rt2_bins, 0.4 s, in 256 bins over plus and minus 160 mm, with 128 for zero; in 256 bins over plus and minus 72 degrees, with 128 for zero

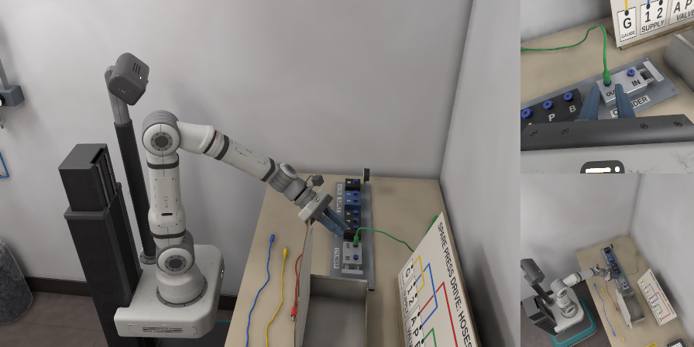R 558 -2 81, 75 -37 -55, -44 -90 1, 22. Base. Camera 437 -1088 965, -8 84 -54, 100 7 -5

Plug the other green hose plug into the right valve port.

0 127 165 169 156 141 127 191 128 128 128
